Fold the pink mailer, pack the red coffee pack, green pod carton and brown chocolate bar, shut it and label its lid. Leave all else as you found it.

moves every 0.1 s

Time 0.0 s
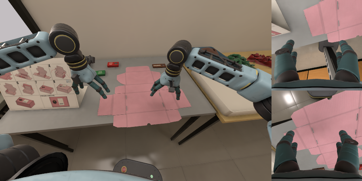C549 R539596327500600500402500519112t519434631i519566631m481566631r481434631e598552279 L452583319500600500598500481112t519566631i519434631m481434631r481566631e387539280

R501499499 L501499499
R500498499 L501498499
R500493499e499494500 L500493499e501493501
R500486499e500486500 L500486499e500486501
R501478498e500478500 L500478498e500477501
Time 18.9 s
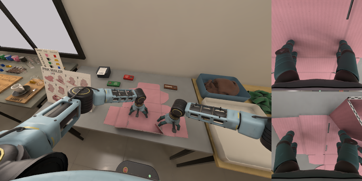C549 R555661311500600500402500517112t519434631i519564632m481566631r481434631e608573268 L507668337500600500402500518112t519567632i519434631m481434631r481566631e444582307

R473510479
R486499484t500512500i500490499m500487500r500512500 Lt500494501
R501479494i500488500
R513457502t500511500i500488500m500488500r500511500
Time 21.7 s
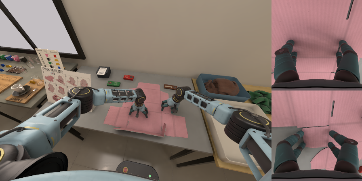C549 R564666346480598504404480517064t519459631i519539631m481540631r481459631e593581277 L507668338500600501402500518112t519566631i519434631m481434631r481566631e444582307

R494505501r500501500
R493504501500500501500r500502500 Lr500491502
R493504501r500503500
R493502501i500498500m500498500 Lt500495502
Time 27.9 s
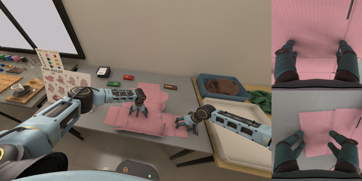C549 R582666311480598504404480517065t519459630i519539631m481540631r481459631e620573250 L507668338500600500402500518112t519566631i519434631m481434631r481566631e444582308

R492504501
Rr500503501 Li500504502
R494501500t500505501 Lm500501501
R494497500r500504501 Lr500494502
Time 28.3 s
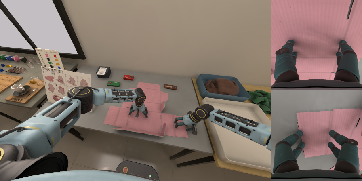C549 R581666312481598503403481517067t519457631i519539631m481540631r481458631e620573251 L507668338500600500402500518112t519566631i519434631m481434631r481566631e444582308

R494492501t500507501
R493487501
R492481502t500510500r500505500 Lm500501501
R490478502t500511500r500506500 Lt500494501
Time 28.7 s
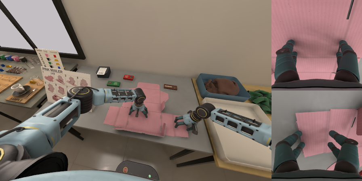C549 R580662311480598504403480517069t518454631i519539631m481540631r481457631e620572250 L506668338500600500402500518112t519566631i519434631m481434631r481566631e443582308

R486476502t500513500r500507500
R483476503t501514499e502489502
R479477504t501515499r500508499e500491505
R477479504t501517499r500501499 Lt500495502i500504501
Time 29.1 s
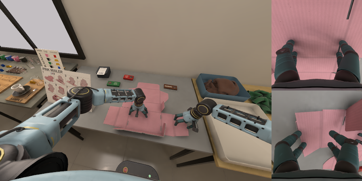C549 R577655312481598504403480517070t519453631i519539631m481540631r481462631e621569250 L506668338500600500402500518112t519565630i519434631m481434632r481566631e443582308

R474482504t500519499r500498499
R472485504t500520499r500496500
R486492502501500503500t500521499 Lt500495503m500501500
R512500498501500506500t500520499 Lr500493503
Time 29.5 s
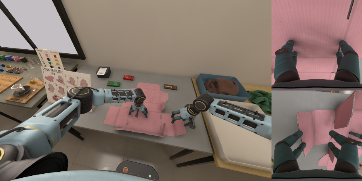C549 R570648313482598503403482516065t519459630i519539631m481540631r481461631e620567253 L506668338500600501402500518112t518566631i519434631m481434632r481566631e443583308

R534511494502500510500t500517500
R544522492502501516500 Lt500495502
R540530493503501519500t500504501
R528536496504501521500t500499501
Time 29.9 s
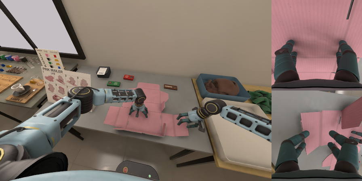C549 R582653311467594504407467516049t519475630i519539631m481540631r481460631e623568244 L507668338500600500402500518112t518566631i519434631m481434631r481566631e444582308

R517532498504501517500t500489501
R508522500t500487500
Rt500488500 Li500503501
Rt500492500 Lr500494502
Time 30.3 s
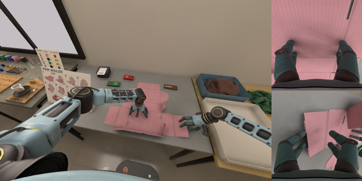C549 R586661310454588508413453515061t519462631i519539631m481540631r481460631e623573242 L507668338500600500402500518112t518566631i519434631m481434631r481566631e444582308

R500500500501500500500t500497500
R500500500 Li500503502
Rt500501500
Lt501496501
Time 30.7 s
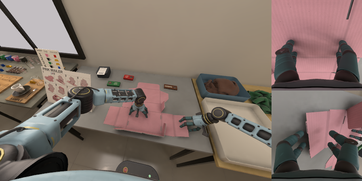C549 R586661310453588509413453515064t519460631i519539631m481540631r481460631e623573242 L507668338500600500402500518112t518566631i519434631m481434631r481566631e444582308

R498501501
R490503502
R480505503
R472498505e497499510
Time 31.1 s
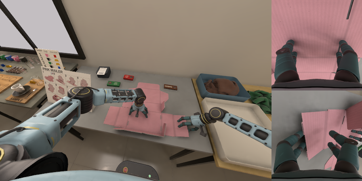C549 R583662311454588509413453515064t519460631i519539631m481540631r481460631e622573243 L507668338500600500402500518112t519566631i519434631m481434631r481566631e444582308

R467489506
R463487507
R461489506 Lt500496501
R462482506 Lm500502500
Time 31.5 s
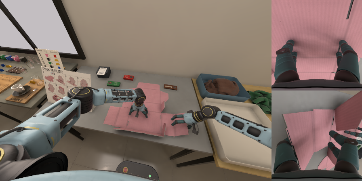C549 R571659313454588509413453515064t519460631i519539631m481540631r481460631e622573246 L507668338500600500402500518112t519566631i519434631m481434631r481566631e444582307

R464470506t499500500 Li500504501
R463461507 Lt500497502
R460459507t499502500r500502500
R454464508 Lm500501501
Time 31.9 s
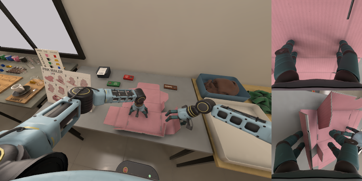C549 R558646315454588509413453515065t518458631i519539631m481540631r481458631e621570249 L507668338500600500402500518112t519567631i519434631m481435631r481567631e443582308

R449471509t500503500e489495525
R446481509r500503500e485498529 Lt500496502
R450487509t501503500r500503500 Li500503501r500493502
R470484505r500503501
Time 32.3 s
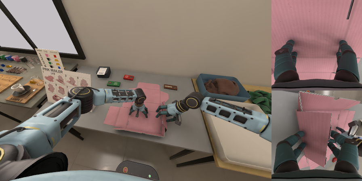C549 R542639318454589508413454515063t518461631i519539631m481540631r481460631e617569258 L507668338500600500402500518112t519567631i519434631m481434631r481566631e444582307

R494475501 Lt500495501
R513460498 Lm500501501
R522449497r500501500 L498508498
R521444497t500499500 L495494497
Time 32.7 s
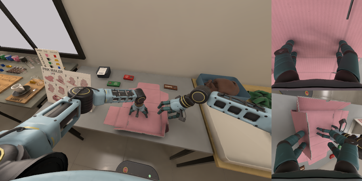C549 R546626317454588509413453515062t519462631i519539631m481540631r481462632e619565256 L507668337500600500402500518112t518565631i519434631m481433631r481565631e444582307

R515449498499500499500t500494500i500505500m500505500r500495500 L491478497r500494503
R498472501498500495500t500490500i500509500m500509500r500490500e498485508 L482461494i500503502
R481498504497500489500 L471449491t500502500i500499500r500501500e458472506
R465521507497499484500 L459450486t500504499m500500499r500505498e449470501
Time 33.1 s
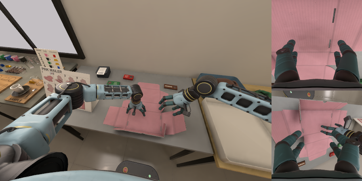C549 R545618317460591507410460516078t519452631i519547631m481547631r481454632e619559255 L500656335500600501402500518111t519563632i519436632m481435632r481561633e434577308

R458533510497499480500 L450456482i500498499m500499499
R457541511497500479500 L446465476
R461547510497500480500 L445473470
R468553507498500482500 L446483462
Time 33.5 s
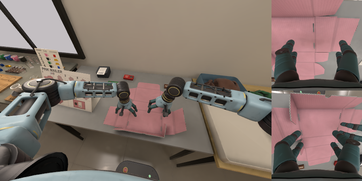C549 R532632320482598502403482517081t519452631i519548631m481548631r481452632e605561273 L483645327501600501402500518112t519566631i519434631m481434631r481565631e416569304

R475557505499500485500 L448491455r500501500
R482560503499500487500 L451498451
R487561501499500490500 L452501449499499501500
R492558500500500493500 L453503448
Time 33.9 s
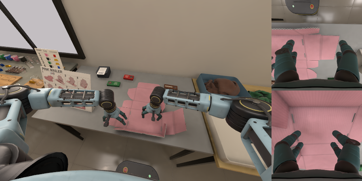C549 R526652322497600500401497517081t519452631i519548631m481548631r481452631e590569282 L467644312500600501402500518112t519566631i519434631m481434631r481566631e398566293

R495553499500500495500e474524503 L454505449
R498544499e480520501 L457514453
R500536499e485517499 L463525459
R501529499e489514498 L475536471
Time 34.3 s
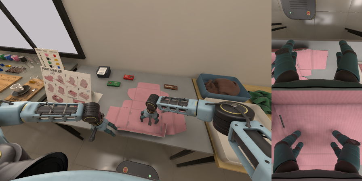C549 R526666322500600499401500517081t519452631i519548631m481548631r481452631e582577283 L453650297500600501402500517112t519566631i519434631m481434631r481566631e386564279

R501523499 L487541483
R502515499 L496531493
L500518497
L501506501
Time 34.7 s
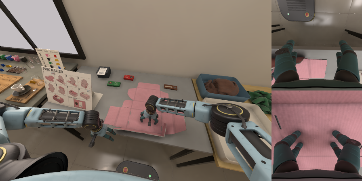C549 R525668324500600500401500517081t519451631i519548630m481548631r481451631e581579284 L451660295500600500402500517112t519566631i519434631m481434631r481566631e387567279

Ri500501501
hold
Rt499500501i500502501m500502501
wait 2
L503500502
L503500503
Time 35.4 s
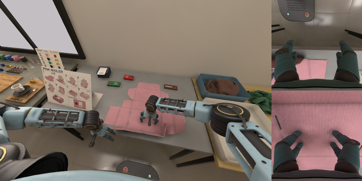C549 R525668324500600500401500517081t519452631i519548631m481548631r481451631e581579284 L451660295500600500402500517112t519566631i519434631m481434631r481566631e387567279

hold
Ri500503501m500502501
Rm500503501
hold
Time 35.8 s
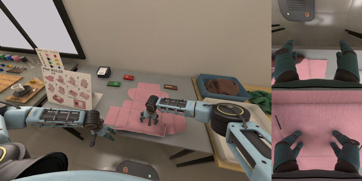C549 R525668324500600500401500517081t519452631i519548631m481548631r481451631e581579284 L451660296500600500402500517112t519566631i519434631m481434631r481566631e387568280

R502513499500500500500m500503500
Ri500503500 L501503503
R502512499 L502512511
R502511499 L503520520
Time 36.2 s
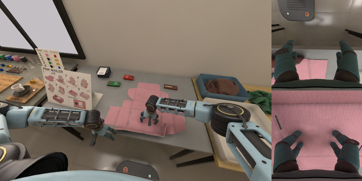C549 R525668324500600500401500517080t519452631i519548632m481548632r481451631e581579284 L451662298500600500402500517112t519566631i519434631m481434631r481566631e387568281

Rt499499500 L503519531e513505518
L503510538
Ri500504499m500503499 L507497541
L513488540
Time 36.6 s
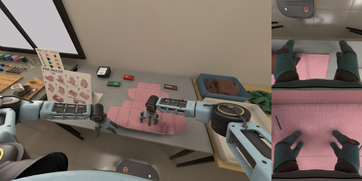C549 R525668324500600500401500517081t518452631i519548631m481548631r481451631e581579284 L453664309500600500402500518112t519566631i519434631m481434631r481566631e392569286

L522483536
L530483531
L537486524
L541489521m500499500
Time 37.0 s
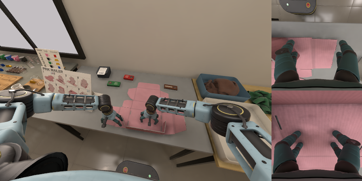C549 R526668323500600500401500517081t518452631i519548631m481548631r481451631e581579283 L462659319500600500402500518112t519566631i519434631m481435631r481566631e398570293

Rm500503500 L541494523
Rt500498500 L539498524
L538503515m500497499
L539506500m500499500
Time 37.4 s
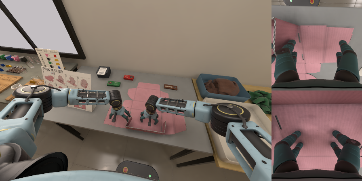C549 R525668323500600500401500517081t518452631i519548631m481548631r481451631e581579283 L473658325499600500402500518112t519566631i519437632m481434631r481566631e409573301

Rm500504500 L535510484i500496499e524509511
Rt500498501 L529511475t500493500i500504499m500508500r500493500
Ri500505501 L518509474t500488500i500510499m500513500r500488500
L508501479
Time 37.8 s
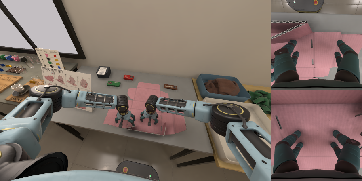C549 R525667323500600500401500517081t519452631i519549631m481550631r481452631e580578283 L484661318500600500402500517099t519557632i519442632m481442632r481558632e416576304

L497481490t500490499i500510499m500510499r500490499
Rm500500501 L489460500t500489500i500511500m500510500r500490500
Rt500499500i500501500m500497501r500502500 L484444504500500499500t500489500i500512500m500511500r500489500
Rt500505500i500491500m500488501r500510500 L484442508499500498500t500495500i500511500m500511500r500489500
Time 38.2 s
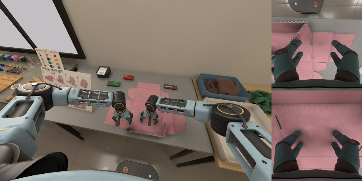C549 R525667323500600499401500517081t519451631i519548631m481551631r481451631e581578283 L480649317501600501401501517073t519545631i519455631m481454631r481547631e411571302

Rt500511500i500482500m500480500r500519500 L489459526498500494500t500496500i500505500m500504500r500496500
Rt500516500i500476499m500474499r500525499 L496480547498500491500t500496500i500504500m500504500r500496500e493488498
Rt500513500i500481500m500479500r500518500 L500497564498500489500i500505500m500505500r500495500
Rt500506500i500491500m500491500r500508500 L503506569498500488500t500486498i500523497m500523497r500477497
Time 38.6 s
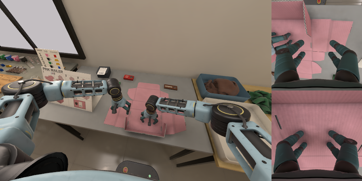C549 R525668324500600500401500517062t519459631i519537631m481536631r481464631e581579283 L479642332511599498402511517063t519540631i519461631m481460631r481541631e407567301

Rt500500501i500500501m500501500r500499500 L504516566498500489500t500494499i500509499m500508499r500492499
Rt500498500i500503500m500504500r500496500 L505525560499500491500t500502500i500496500m500497500r500503500
Rt500496500i500505500m500506500r500494500 L505535550
Ri500506500m500507500r500493500 L505542542
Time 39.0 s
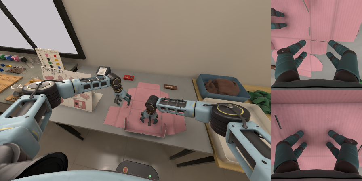C549 R525668323500600500401500517063t519459631i519537631m481536631r481463631e581579283 L480649349520598495404520517057t519538631i519465631m481464631r481537631e415571304

Rt500495501i500508501m500509501r500492501 L505545535r500503500
Rr500492501 L505542528
Ri500509501m500509501r500492501 L503529518
Rt500494500i500508500m500509500 L502515509502499500500
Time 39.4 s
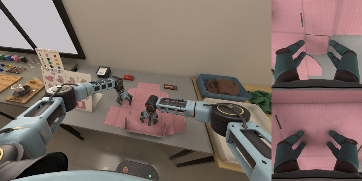C549 R525668323500600500401500517064t519459631i519539631m481538631r481459631e581579283 L481663360520598495404521517063t519540631i519461631m481461631r481540631e427579306

Ri500508500 L501505503
hold
Rt500494500
Rm500504500r500494500
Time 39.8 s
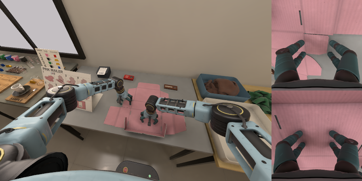C549 R525668323500600500401500517068t519456631i519540631m481546631r481458631e581579283 L482663360521598497404521516063t519540631i519461631m481461631r481540631e428579306

hold
Ri500508500
L501501500
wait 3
L503505499
L505509499
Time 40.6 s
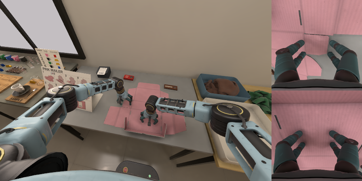C549 R525668323500600500401500517068t519456631i519540631m481546631r481458631e581579283 L482664360521598497404521516063t519540631i519461631m481461631r481540631e428580306

L506510499
L506509499
L506507499
L506505499
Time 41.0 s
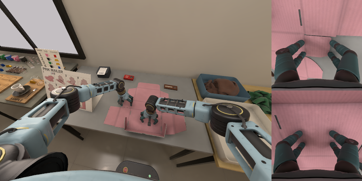C549 R525668324500600500401500517068t519456631i519540631m481546631r481458631e581579284 L483666360520598497403520516064t519541631i519461631m481461631r481541631e430581306

L507505499e506500502
L508505499t500498500
L508504499
L507503499t500496501
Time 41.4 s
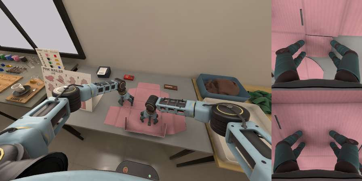C549 R525668324500600500401500517068t519456631i519540631m481546631r481458631e581579284 L485666360519598497403519516066t519543631i519461631m481461631r481544631e432580307

L506499499t500495501i500505500m500505500r500493501
L506495498t500491500i500512499m500512499r500485500
L506490498t500486499i500520497m500520497r500479498
L507485498t500488499i500514498m500514498r500482498
